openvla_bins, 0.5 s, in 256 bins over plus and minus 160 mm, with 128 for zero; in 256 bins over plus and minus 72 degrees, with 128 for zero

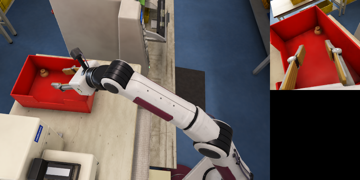R -262 -41 689, -78 -2 63, 40 -79 47, 56. Camera 1194, 5 -50 -87

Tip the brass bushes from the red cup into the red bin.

206 101 94 131 128 137 105
